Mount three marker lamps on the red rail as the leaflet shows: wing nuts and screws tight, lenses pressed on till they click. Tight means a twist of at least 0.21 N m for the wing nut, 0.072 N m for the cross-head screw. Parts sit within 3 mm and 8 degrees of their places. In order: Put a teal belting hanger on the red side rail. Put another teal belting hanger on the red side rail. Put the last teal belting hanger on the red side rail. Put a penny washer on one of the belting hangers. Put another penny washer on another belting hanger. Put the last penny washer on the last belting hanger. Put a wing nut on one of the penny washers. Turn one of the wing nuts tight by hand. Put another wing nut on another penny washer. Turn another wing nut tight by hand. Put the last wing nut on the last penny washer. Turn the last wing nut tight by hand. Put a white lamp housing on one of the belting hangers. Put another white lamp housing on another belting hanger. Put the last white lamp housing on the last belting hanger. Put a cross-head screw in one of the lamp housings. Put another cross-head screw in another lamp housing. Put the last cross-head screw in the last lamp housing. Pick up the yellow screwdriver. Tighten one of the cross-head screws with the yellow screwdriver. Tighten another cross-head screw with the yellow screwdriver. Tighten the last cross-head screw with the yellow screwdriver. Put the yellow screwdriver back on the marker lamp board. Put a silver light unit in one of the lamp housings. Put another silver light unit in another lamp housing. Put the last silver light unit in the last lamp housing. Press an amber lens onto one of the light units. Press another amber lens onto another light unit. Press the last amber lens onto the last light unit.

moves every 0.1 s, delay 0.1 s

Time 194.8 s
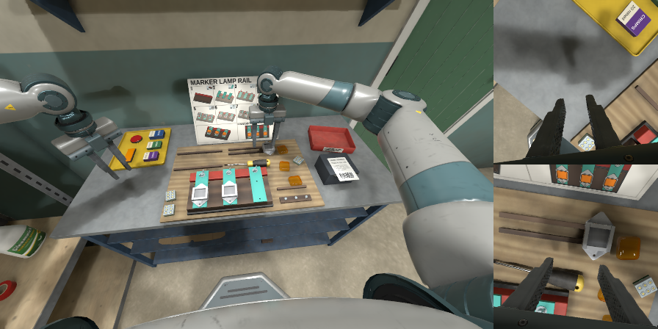C548 R520622390500600499599500510070e592558344 L395609337500600500553500585033e343530271

R519518528
R511525516
R505523506
R501514501
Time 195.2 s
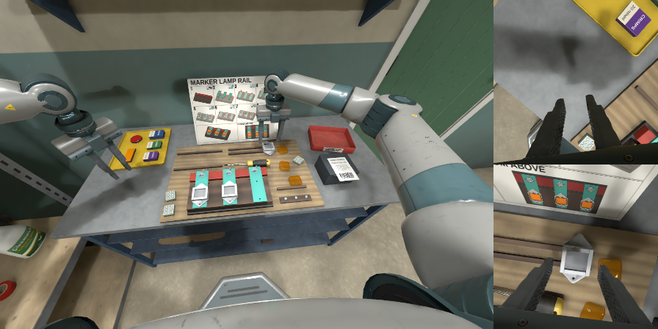C548 R525630397500600499599500510070e592562344 L395609337500600500553500585033e343530271

hold
hold
hold
R501499499
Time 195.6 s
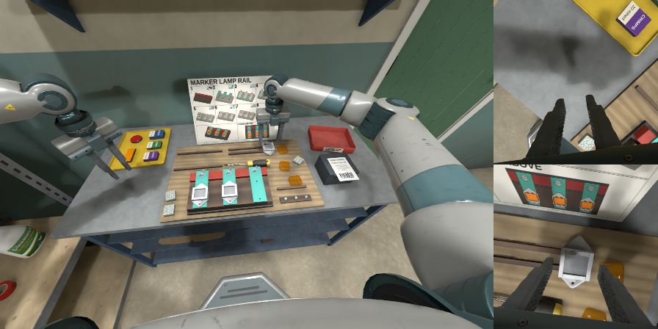C548 R525631398500600500599500510070e592563344 L395609337500600500553500585033e343530271

R501501499
R501504499
R501508499
R501512499
R501511499
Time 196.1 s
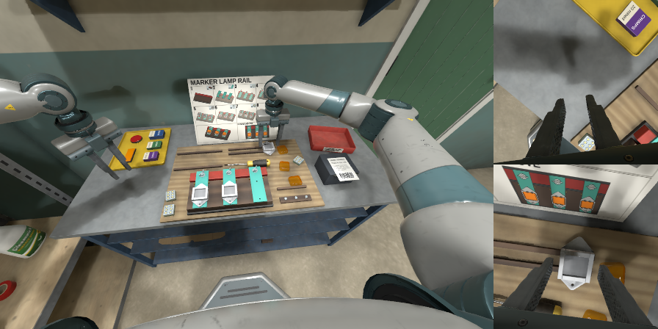C548 R525634398500600500599500510070e592564344 L395609337500600500553500585033e343530271

hold
hold
hold
R501499499500500500460
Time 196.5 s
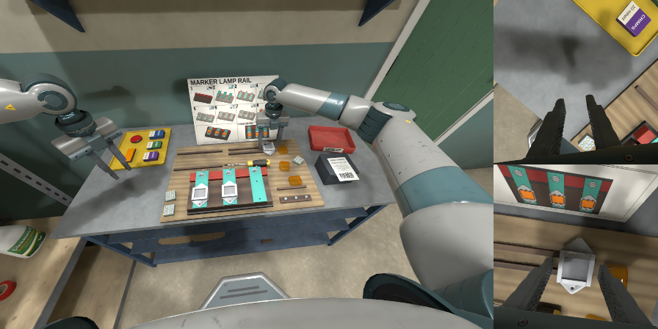C548 R525636398500600500599500510070e592565344 L395609337500600500553500585033e343530271

R501499499500500500460
R500499499500499500460
R500499499500499500490
R500499499500500501490
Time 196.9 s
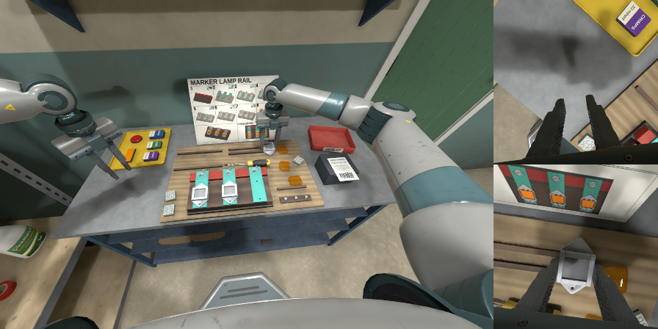C548 R525636398500600500599500511052e592565344 L395609337500600500553500585033e343530271

R501499499500500501490
hold
R501499499500500500500
hold
hold
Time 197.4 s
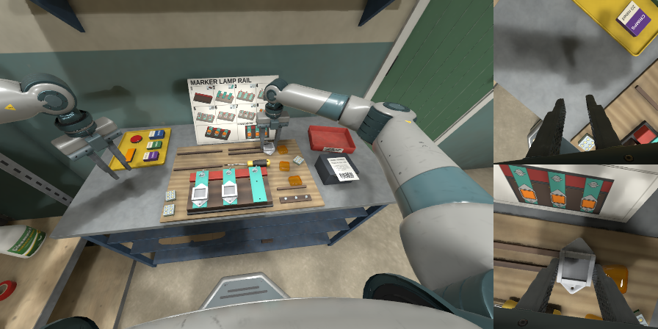C548 R525636398500600500599500511052e592565344 L395609337500600500553500585033e343530271

hold
hold
R501484499e498490502
R500469497e500481502
R498459486
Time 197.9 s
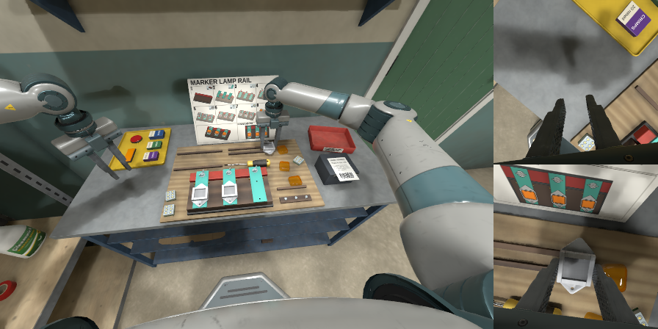C548 R525633397500600500599500511052e592565344 L395609337500600500553500585033e343530271

R495461471
R491473456
R489487447
R487496442
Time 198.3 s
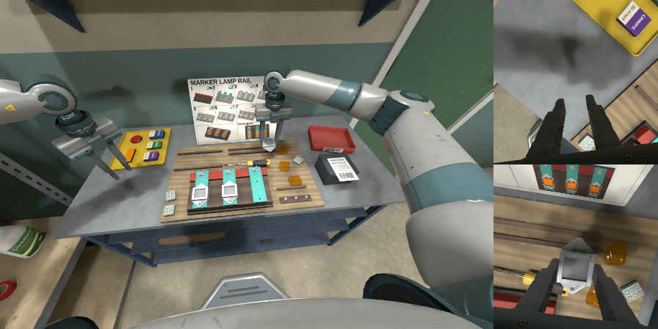C548 R523621387500600501599500511052e596558343 L395609337500600500553500585033e343530271

R487499440
R486500439e505501498
R486500439
R486500439
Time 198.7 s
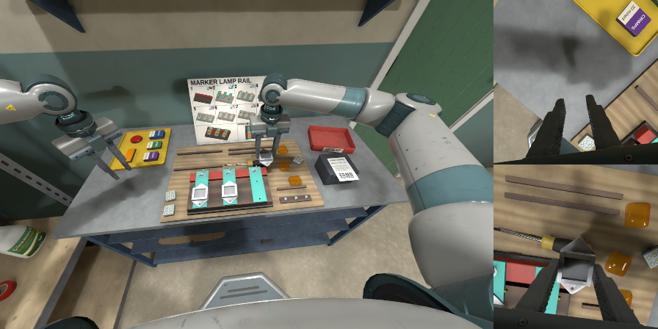C548 R517620363500600501599500511052e600558342 L395609337500600500553500585033e343530271

R486500439
R487500440
R488502443
R490509456
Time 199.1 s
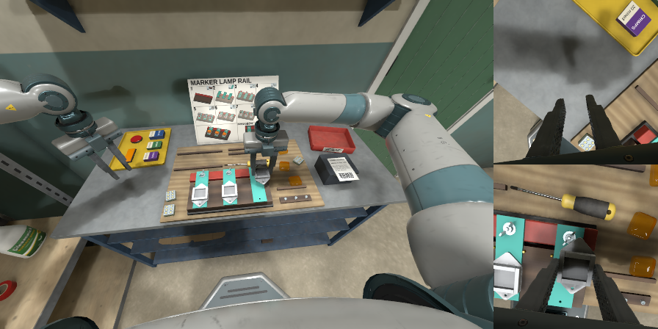C548 R513621344500600501599500511052e598559342 L395609337500600500553500585033e343530271

R493515470
R497513485
R500507493
hold
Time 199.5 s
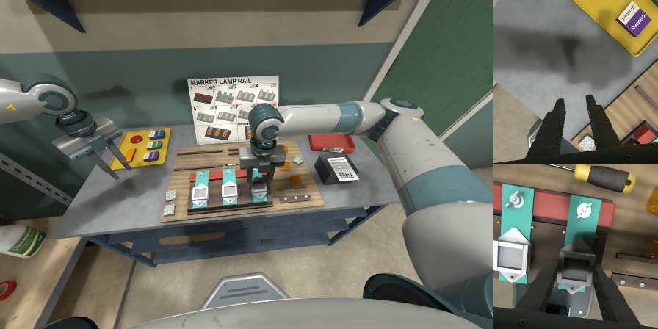C548 R510625334500600500599500511052e594563343 L395609337500600500553500585033e343530271

hold
hold
R500499500500501500500
R500500499
R501501499
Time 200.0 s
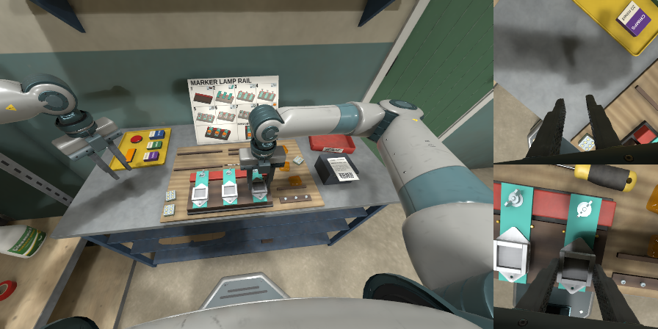C548 R510625334500600500599500510052e594563343 L395609337500600500553500585033e343530271

R501503499
R501504499
R501505499
R501504499
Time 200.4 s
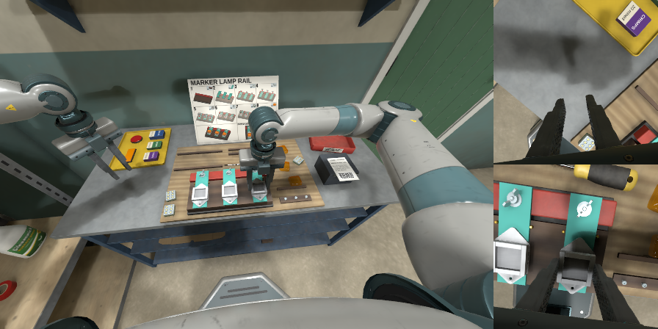C548 R510627334500600500599500510052e594564343 L395609337500600500553500585033e343530271

hold
R501501499
hold
hold
R501500499500500500518
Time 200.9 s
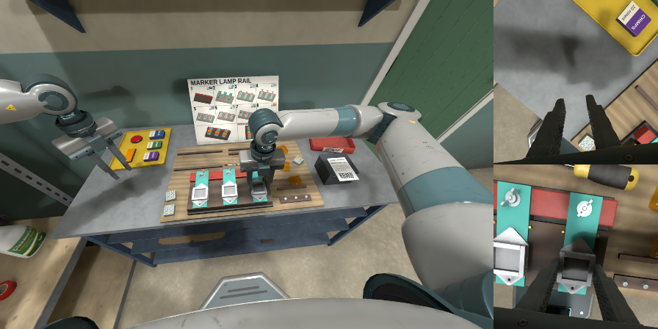C548 R510627334500600500599500510052e594565343 L395609337500600500553500585033e343530271

hold
hold
hold
R501493499
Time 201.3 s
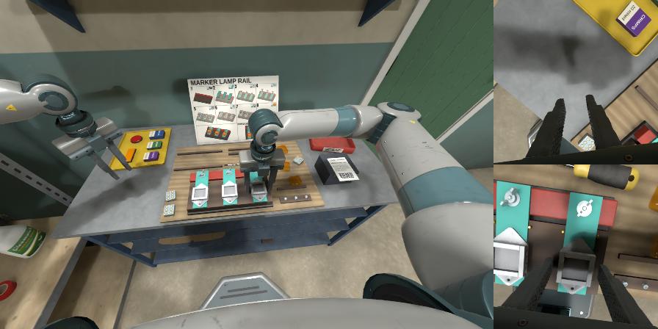C548 R510628334500600500599500510070e594565343 L395609337500600500553500585033e343530271

R501482499
R519478497500498500500
R550485492500497500500
R574495488500496500470
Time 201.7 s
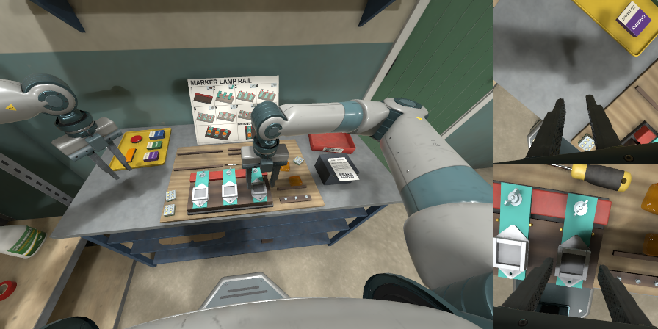C548 R517622333500600500599500512070e602561341 L395609337500600500553500585033e343530271

R578499487500496500500e578495457
R566505488500496500484e563498458
R549514491e548502464
R532524494499498499500e530511474
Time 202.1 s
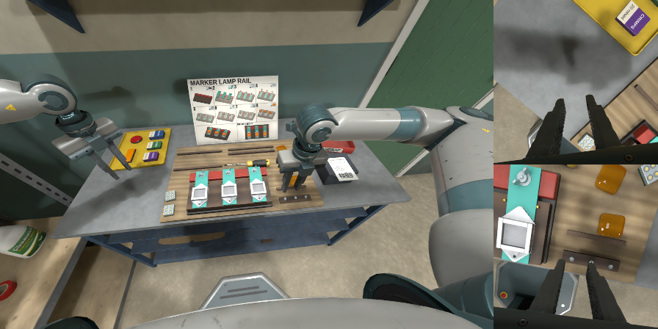C548 R541624329499600501599501516034e626561326 L395609338500600500553500585033e342530272

R517530497
R508526499
R502515499
R501504499501500500500
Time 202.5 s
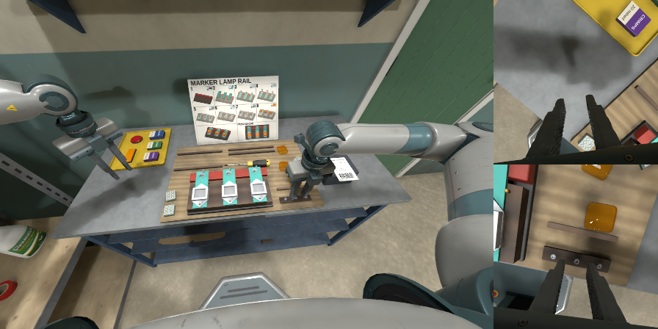C548 R546633328500600499598500517034e630565321 L395609338500600500553500585033e342530272

R500500499
hold
hold
hold
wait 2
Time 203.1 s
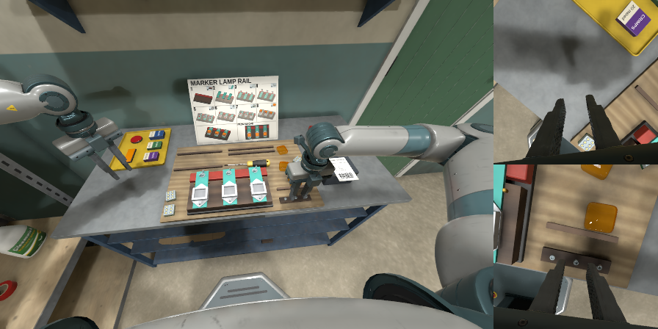C548 R546633328500600500598500517034e630566321 L395609338500600500553500585033e343530272

hold
R500503499500502500489
R500507499500504500500
R500511499
R500512499500502500500
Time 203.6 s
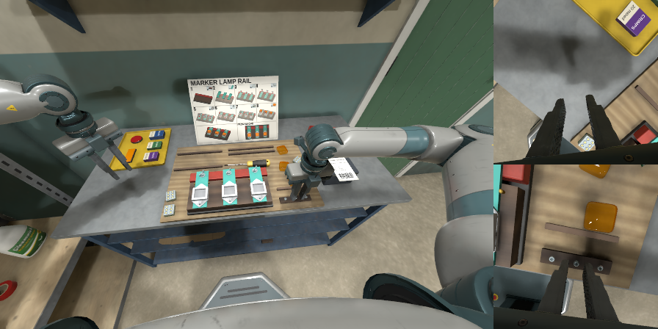C548 R546636328500600500599500514023e630567321 L395609338500600500553500585033e343530272

R500508499
hold
R500500499
hold
R500500499500500500484
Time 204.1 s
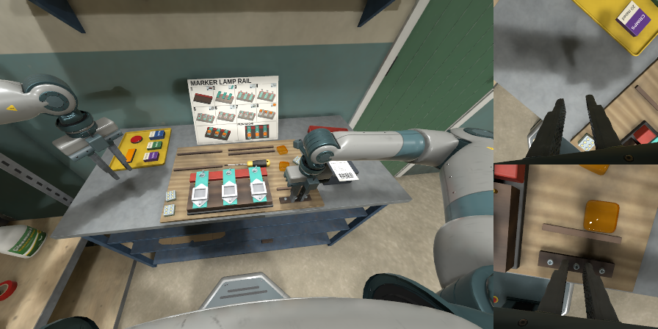C548 R545638328500600500599500514023e630569321 L395609338500600500553500585033e343530272

hold
hold
hold
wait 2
R501483499
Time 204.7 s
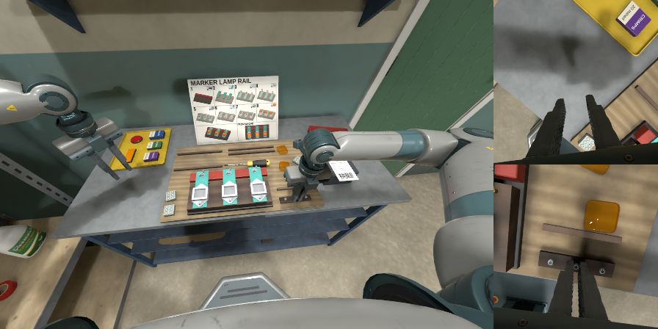C548 R545638328500600500599500514008e630569321 L395609338500600500553500585033e343530272

R499467499
R493452499
R484450497
R467462495e466478530
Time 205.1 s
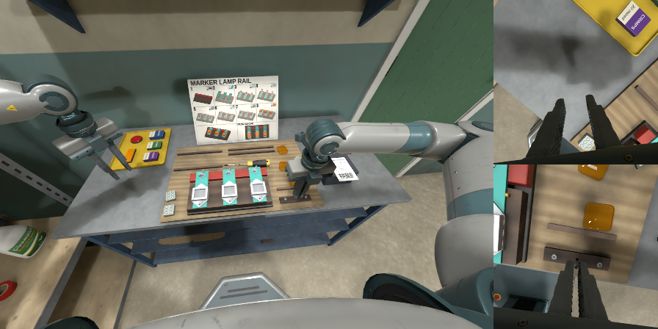C548 R545628328500600500599500514008e629564322 L395609338500600500553500585033e342530272

R452479493500501500500
R441492492
R438497491
R437499490500501500500
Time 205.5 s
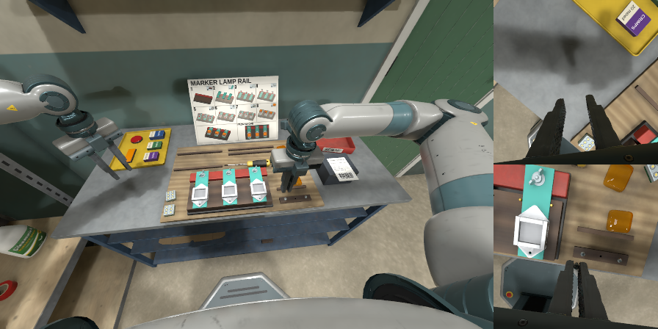C548 R529618327500600500599500513008e613558335 L395609338500600500553500585033e343530272

R438499490
R438499491500501501500
R439499491
R442502491500501501500
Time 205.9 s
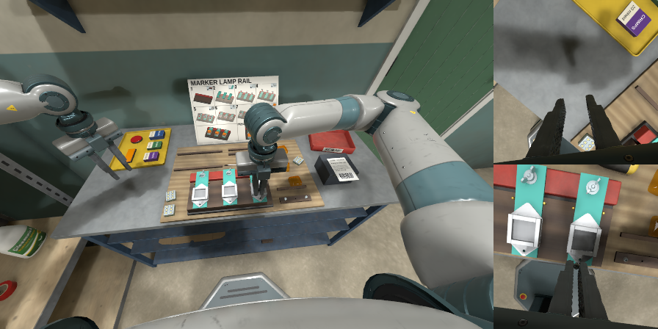C548 R506618323501600500599499512008e587559346 L395609337500600500553500585033e343530271

R447506492
R463515494
R480521496
R494517498
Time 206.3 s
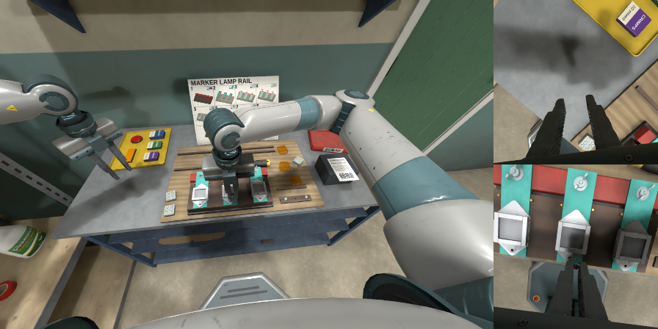C548 R486622321501600500599499511008e564562350 L395609337500600500553500585033e343530272

hold
hold
R501500499
hold
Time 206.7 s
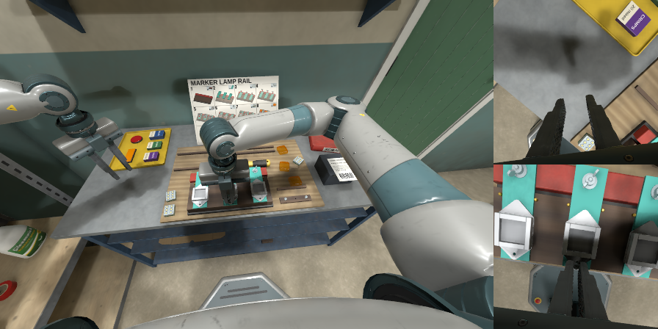C548 R485625321500600500599500511008e564564349 L395609337500600500553500585033e343530272

hold
hold
hold
R502499499
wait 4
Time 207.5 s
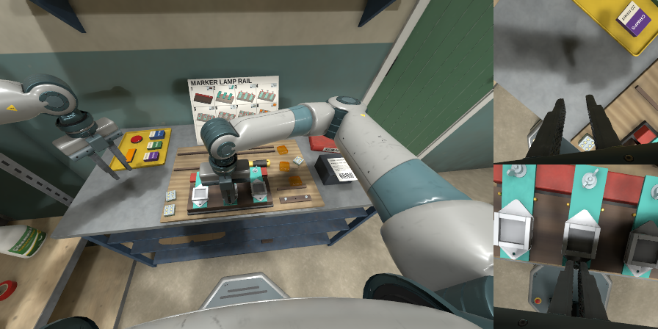C548 R485625321500600500599500511008e564564349 L395609337500600500553500585033e343530272

R501500499
R501501500
R501503500
R501504499
R501505499
R501505499
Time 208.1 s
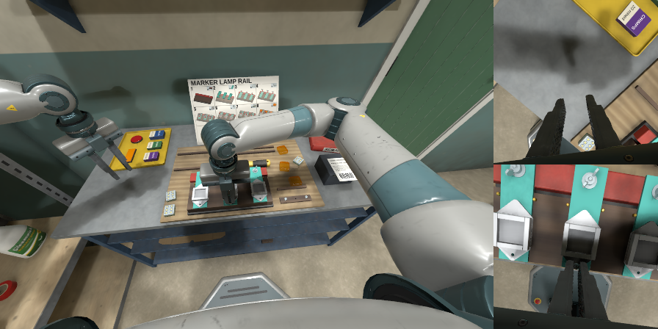C548 R485627321500600500599500511008e564565349 L395609337500600500553500585033e343530272

R501505500
R501504500
R501502499
hold
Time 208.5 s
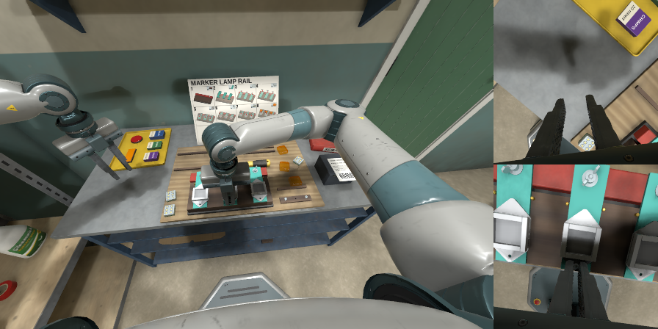C548 R485629321500600500599500511008e565566349 L395609337500600500553500585033e343530272

hold
R501500499500500500510
hold
hold
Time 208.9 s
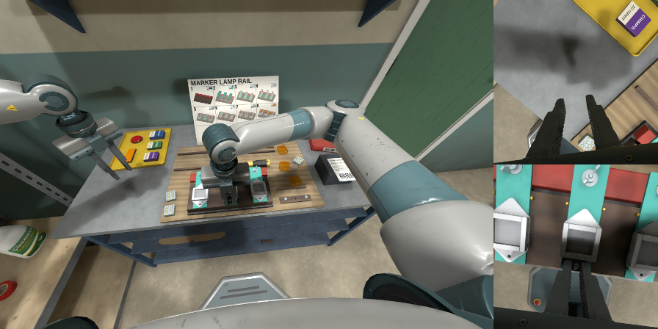C548 R485629321500600500599500511018e565566349 L395609337500600500553500585033e343530272

hold
R501491499
R501478499
R514472501e515479502
R539478504500501500500
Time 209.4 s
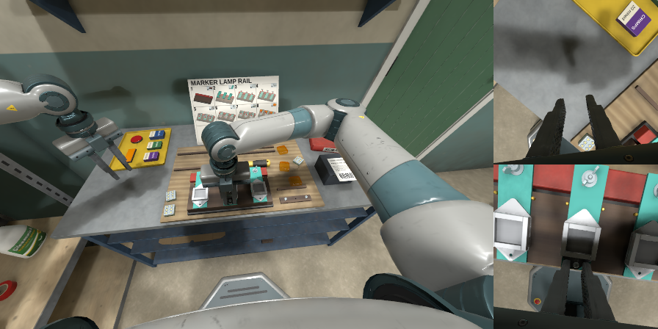C548 R485626321500600500599500511018e564564349 L395609337500600500553500585033e343530271

R559489507500501500505
R566496507500502501500
R564499507500501500503
R561499506500501499500
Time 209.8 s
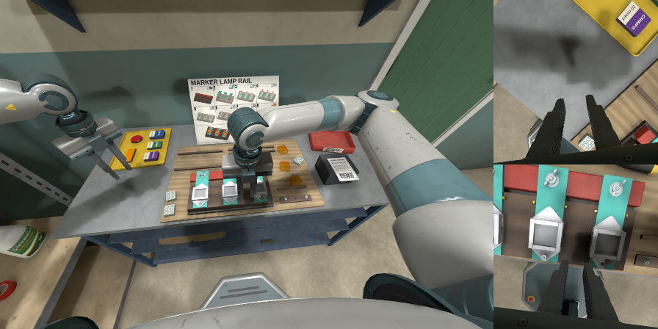C548 R505620323499600500600501509026e590560345 L395609337500600500553500585033e343530271

R560499506500501499500
R561499506
R562500507500501500505
R562500507500502499500
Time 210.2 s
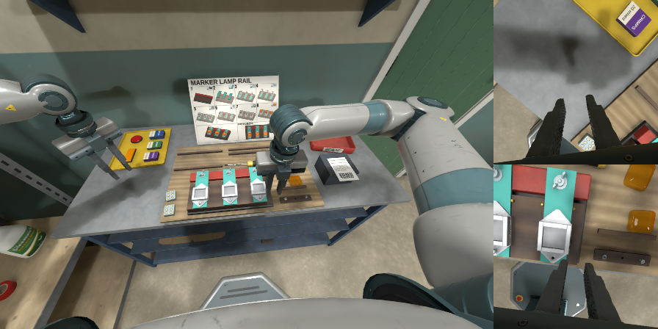C548 R524620326499600500600501508026e609559337 L395609337500600500553500585033e343530271

R560501506
R557504506
R548511505500501500500
R534520503
